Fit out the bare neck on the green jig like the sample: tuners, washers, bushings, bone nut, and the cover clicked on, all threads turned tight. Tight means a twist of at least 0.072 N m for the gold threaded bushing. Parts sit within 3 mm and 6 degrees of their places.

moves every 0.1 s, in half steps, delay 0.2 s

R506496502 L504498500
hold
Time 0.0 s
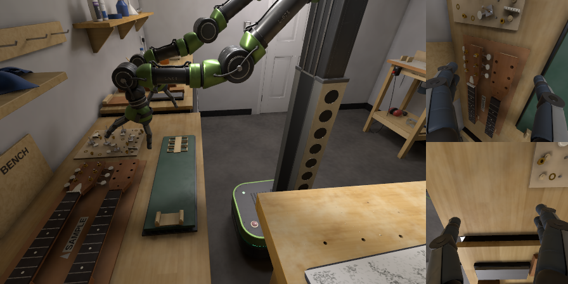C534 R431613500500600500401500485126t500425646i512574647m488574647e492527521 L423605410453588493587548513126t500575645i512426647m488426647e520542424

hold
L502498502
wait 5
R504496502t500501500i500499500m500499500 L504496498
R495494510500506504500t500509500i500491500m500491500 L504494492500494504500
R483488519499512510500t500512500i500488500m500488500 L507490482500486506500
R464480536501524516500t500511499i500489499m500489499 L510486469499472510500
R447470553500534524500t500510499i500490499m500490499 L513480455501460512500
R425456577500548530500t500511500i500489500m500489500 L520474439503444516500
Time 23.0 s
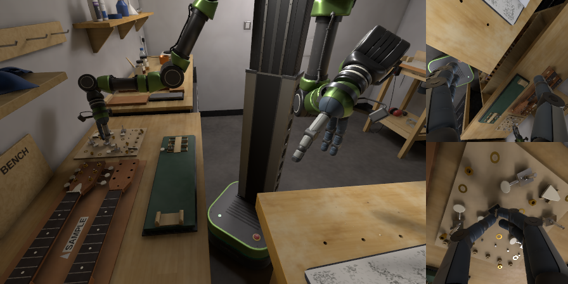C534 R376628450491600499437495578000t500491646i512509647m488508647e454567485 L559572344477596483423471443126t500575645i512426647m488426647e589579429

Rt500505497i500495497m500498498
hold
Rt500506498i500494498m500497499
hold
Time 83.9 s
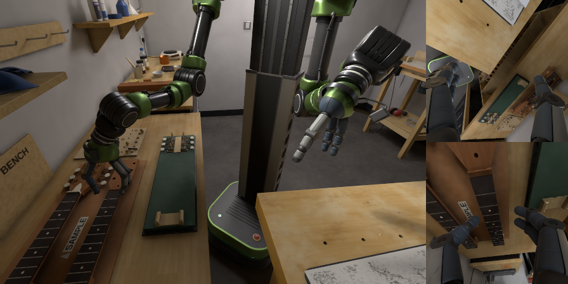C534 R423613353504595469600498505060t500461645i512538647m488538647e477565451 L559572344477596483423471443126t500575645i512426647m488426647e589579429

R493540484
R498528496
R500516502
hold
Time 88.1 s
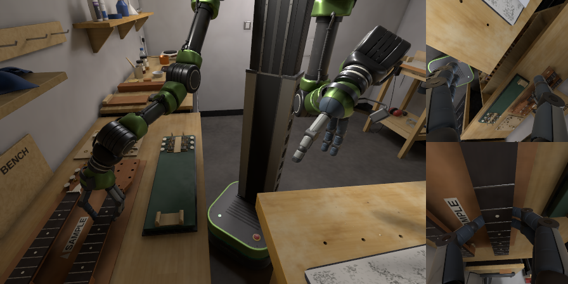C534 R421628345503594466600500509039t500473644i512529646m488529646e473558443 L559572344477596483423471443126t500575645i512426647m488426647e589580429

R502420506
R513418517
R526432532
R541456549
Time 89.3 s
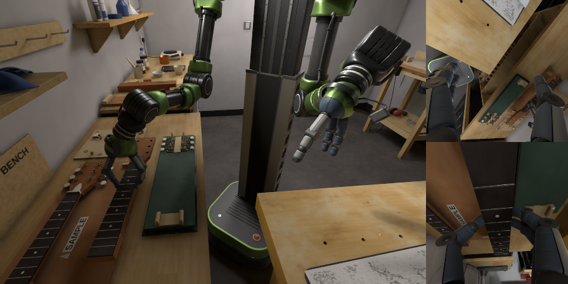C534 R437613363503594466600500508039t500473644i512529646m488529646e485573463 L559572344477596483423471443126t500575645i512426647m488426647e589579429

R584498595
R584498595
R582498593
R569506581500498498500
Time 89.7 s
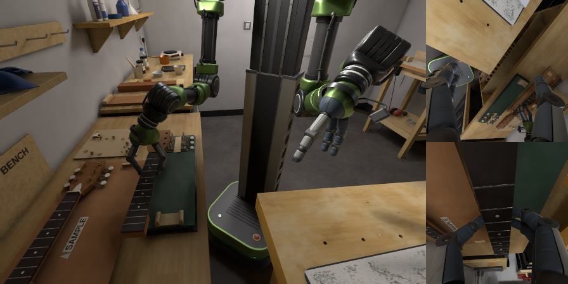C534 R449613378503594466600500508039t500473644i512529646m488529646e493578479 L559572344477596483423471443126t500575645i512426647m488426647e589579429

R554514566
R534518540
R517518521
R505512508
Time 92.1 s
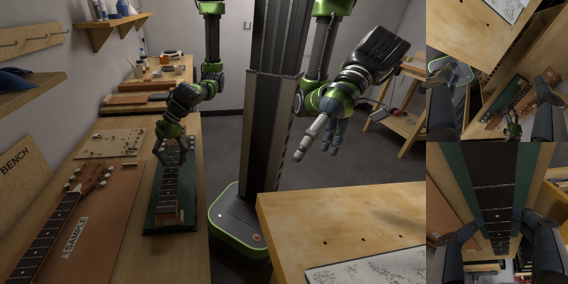C534 R463618393504594467600499510039t500473644i512529646m488529646e499580496 L559572344477596483423471443126t500575645i512426647m488426647e589579429

R500512502
R500512502
R502512502
R502512502
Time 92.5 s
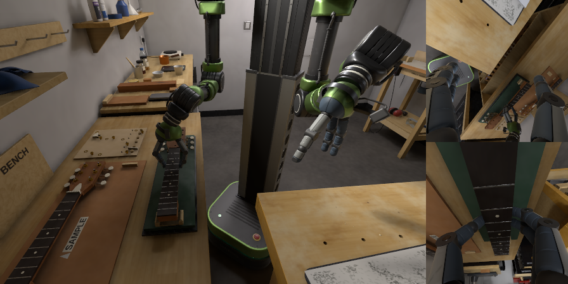C534 R463621393504594467599499510039t500473644i512529646m488529646e499580497 L559572344477596483423471443126t500575645i512426647m488426647e589579429

R502512502
R500512502
R500512502
R500510502
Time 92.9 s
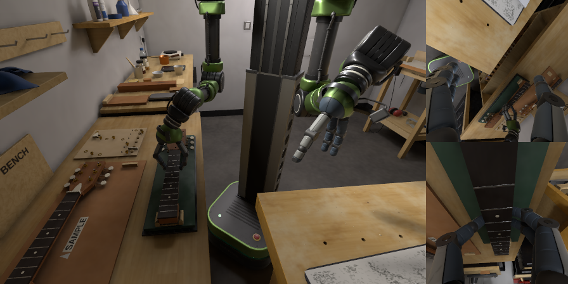C534 R463623393504594467599499510039t500473644i512529646m488529646e499580497 L559572344477596483423471443126t500575645i512426647m488426647e589579429

R500508502
R500508502
R500506504
R500506504
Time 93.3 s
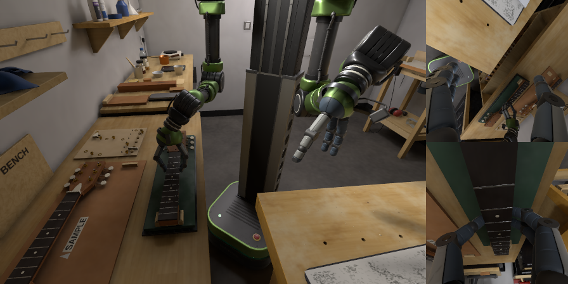C534 R463625393504594467599499510039t500473644i512529646m488529646e499580497 L559572344477596483423471443126t500575645i512426647m488426647e589579429

R502504504
R502504502
hold
R500502502
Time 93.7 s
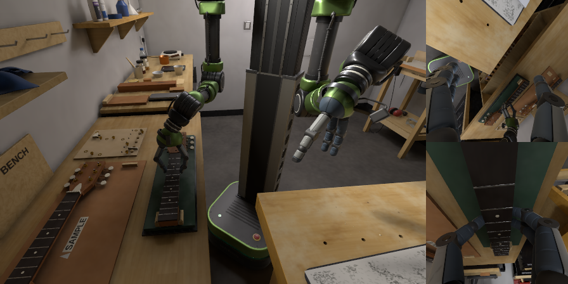C534 R463626393504594467599499510039t500473644i512529646m488529646e499580497 L559572344477596483423471443126t500575645i512426647m488426647e589579429

hold
R500502502
hold
hold
R500498502
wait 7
Rt500525491i500477493m500477493
Rt500509498i500492499m500492499
Rt500499500i500501500m500501500
Rt500498500i500502500m500502500
Rt500497500i500503500m500503500
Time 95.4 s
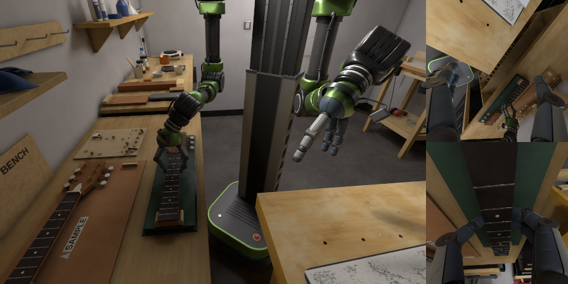C534 R463626393504594467599500510041t500472644i512529647m488530646e499580497 L559572344477596483423471443126t500575645i512426647m488426647e589579429

Rt500497500i500504500m500504500
Rt500492501i500507500m500507500
Rm500505500
hold
Rt500497500
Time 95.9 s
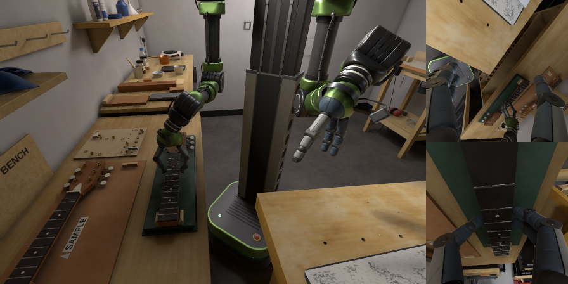C534 R463626393504594467599499510054t500465645i512536647m488536646e499580497 L559572344477596483423471443126t500575645i512426647m488426647e589579429

R500496502
R502484502
R502470502
R502458502
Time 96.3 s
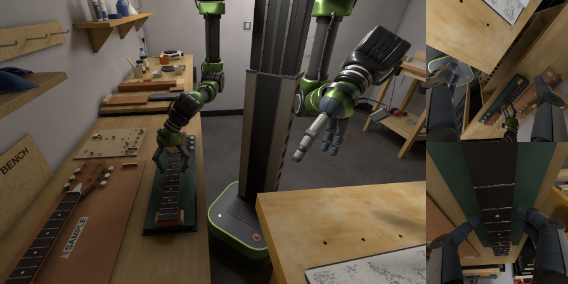C534 R463626393504594467599499510060t500461645i512538647m488538646e499580497 L559572344477596483423471443126t500575645i512426647m488426647e589579429

R500454502
R500460502
R500470502
R500482502
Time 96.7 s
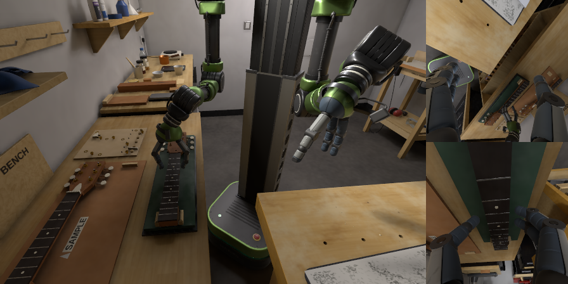C534 R463620393504594467599500510060t500460645i512538647m488538646e499580497 L559572344477596483423471443126t500575645i512426647m488426647e589579429

hold
R500494502
hold
hold
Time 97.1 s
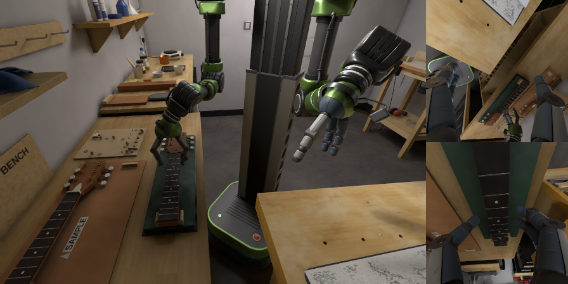C534 R463617393504594467599499510060t500460645i512538647m488538646e499580496 L559572344477596483423471443126t500575645i512426647m488426647e589579429

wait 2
Rt500495502i500505502m500506502
Rt500483503i500517503m500517503
Rt500472502i500528501m500525502
Rt500473499i500529498m500529498
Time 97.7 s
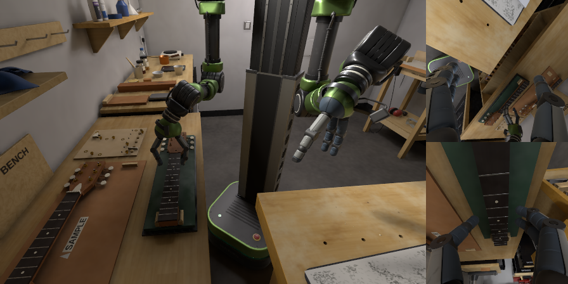C534 R463617393504594467599499510067t500457646i512542648m488541648e499580496 L559572344477596483423471443126t500575645i512426647m488426647e589579429

Rt500481497
hold
hold
hold
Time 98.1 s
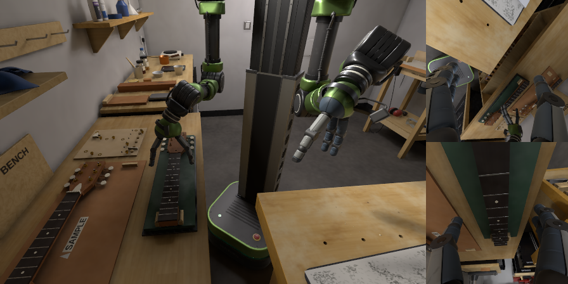C534 R463617393504594467599499510126t500427646i512572647m488572647e499580496 L559572344477596483423471443126t500575645i512426647m488426647e589579429

R494480506500502500500t500504500i500496500m500496500
R479464511502506498500t500512500i500488500m500488500
R444462525506514496500m500488500
R407472540510522495500t500511499i500490499m500489499
R381484551514528495500t500511499i500490499m500489499
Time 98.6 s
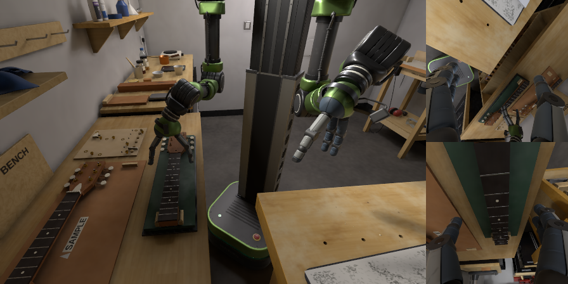C534 R462615394504594467600499509120t500431646i512568647m488568647e499580496 L559572344477596483423471443126t500575645i512426647m488426647e589579429

R368490556516530495500t500511500i500489500m500489500
R364494560518532495500t500512500i500488500m500488500
R362494559518532497500t500513496i500488497m500487495
R362494561518532497500t500512492i500488493m500488491
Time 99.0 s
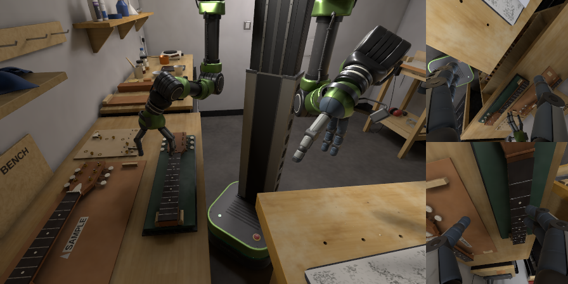C534 R443611402503597474600496494088t500447645i512552647m488551646e495579489 L559572344477596483423471443126t500575645i512426647m488426647e589579429

R362494561516534497500t500514485i500487486m500487485
R362494561516534499500t500512488i500488487m500489489
R362494559516534499500t500511492i500489491m500489493
R362494559516534501500t500510497i500490497m500490498
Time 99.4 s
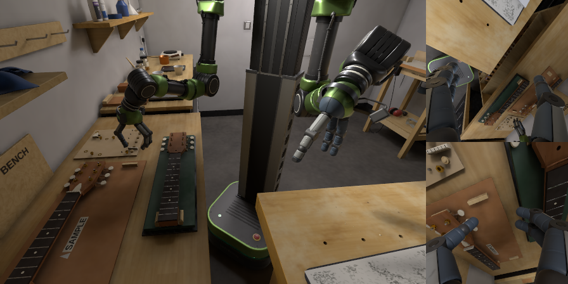C534 R424611410502598482597494478057t500462637i512537639m488536637e489578483 L559572344477596483423471443126t500575645i512426647m488426647e589579429

R362494559516534501500t500510499i500490499m500488499
R364496562518534501500t500512500i500488500m500489500
R364498560516534501500t500502499i500499499m500499499
R370508556516532503500t500502500i500498500m500498500
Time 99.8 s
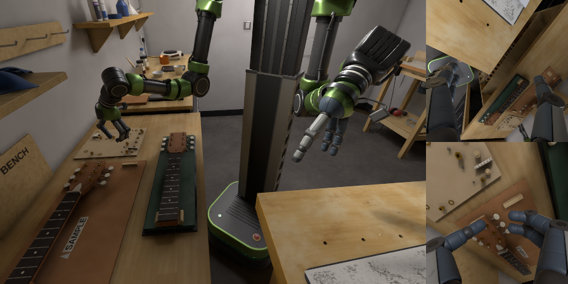C534 R399610421500600491591497458027t500477629i512522631m488520631e475574474 L559572344477596483423471443126t500575645i512426647m488426647e589579429

R383526551514528503500t500501500i500499500
R418566537510520503500t500503500
R455600521t500502500i500498500
R485612509m500499500
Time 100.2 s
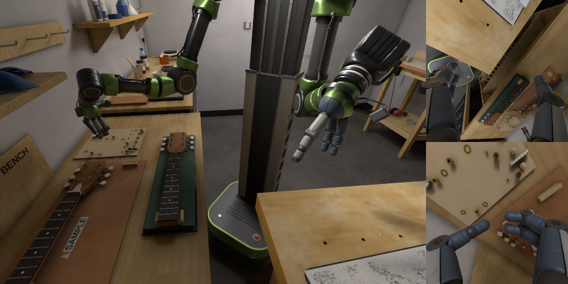C534 R379613429499600500582501443020t500481629i512519631m488517630e462568470 L558572344477596483423471443126t500575645i512426647m488426647e589579429

R500602504t500502500i500497500m500498500
R504572502i500499500m500499500
R504546500i500498500m500498500
R502524500500500502500
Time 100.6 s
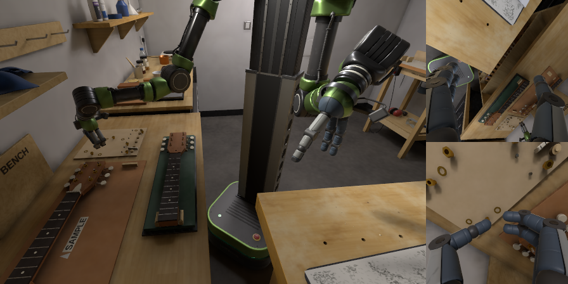C534 R375629431499600502580502440016t500483629i512516631m488516630e460567469 L558572344477596483423471443126t500575645i512426647m488426647e589579429

R502512500i500500501m500500501
Ri500499500m500499500
hold
hold
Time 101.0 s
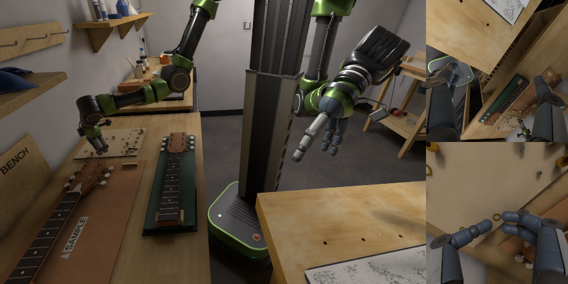C534 R375634431498600502580503440014t500484629i512516631m488515631e460567469 L558572344477596483423471443126t500575645i512426647m488426647e589579429

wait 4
R500504500
R498510498
R498518498
R500520498
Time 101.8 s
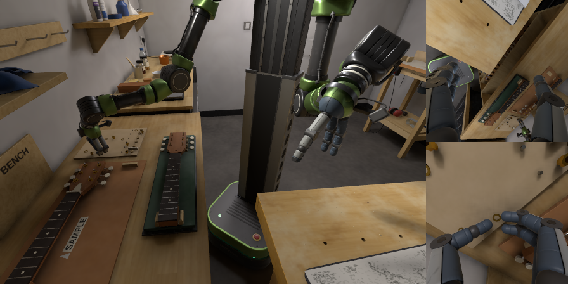C534 R375634431498600502580503440013t500484629i512515631m488514631e460567469 L559572344477596483423471443126t500575645i512426647m488426647e589579429

R500518500
R502514500
R502508502
R502506502
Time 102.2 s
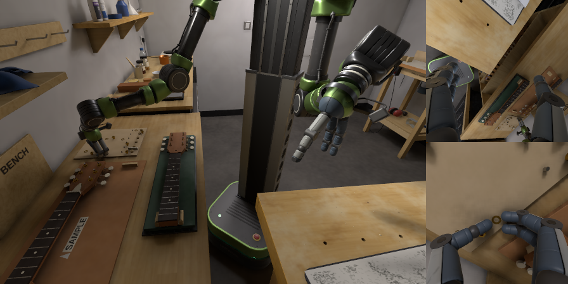C534 R374638430498600502580503440013t500484629i512515631m488514631e459566468 L558572344477596483423471443126t500575645i512426647m488426647e589579429

hold
Rt500500501
Rm500501500
hold
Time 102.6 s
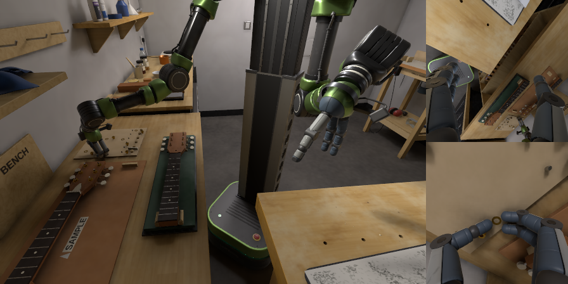C534 R374638430497600502580503440013t500484629i512515630m488514631e459566468 L559572344477596483423471443126t500575645i512426647m488426647e589579429

hold
Rt500504501i500495500m500495500
R504502502498498500500
Rt500504500i500495500m500495500
R506502500t500505500i500495500m500495500
Rt500505500i500495500m500495500
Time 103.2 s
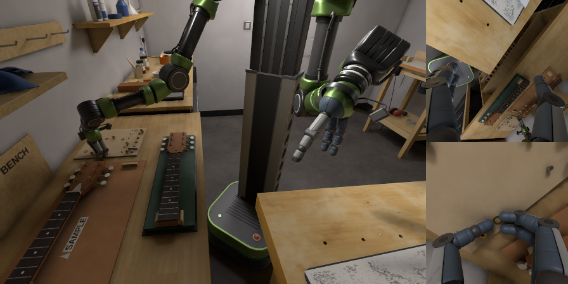C534 R374638431497600501580503441006t500487629i512510631m488510630e459566468 L558572344477596483423471443126t500575645i512426647m488426647e589579429

Rt500505500i500495500m500495500
R504502500500500498500t500501499i500499499m500500499
hold
hold
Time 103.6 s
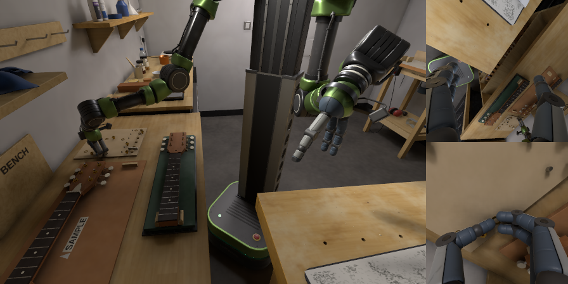C534 R374638431497600501581503441002t500489630i512508632m488507631e459566468 L559572344477596483423471443126t500575645i512426647m488426647e589579429

hold
R504480502
R504452502
R508414502t500502499m500499500
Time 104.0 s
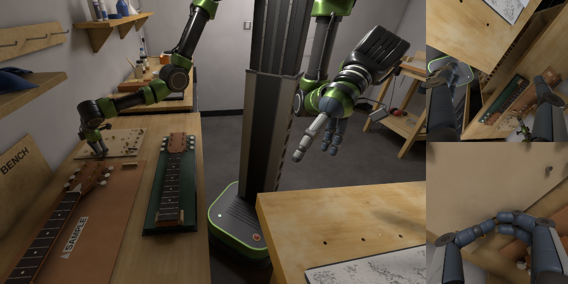C534 R374638430498600501581503441002t500489629i512508631m488508630e459566468 L558572344477596483423471443126t500575645i512426647m488426647e589580429

R520390503500498500500
R558404504498496496500
R600436506497494492500
R634468510495492490500
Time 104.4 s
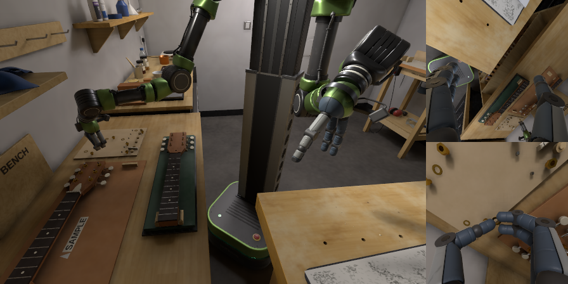C534 R377623431498600501581502441002t500489629i512508631m488508631e463568470 L558572344477596483423471443126t500575645i512426647m488426647e589579429

R648486511495490490500
R654492510495490488500
R654496510495490488500
R654496512495490488500
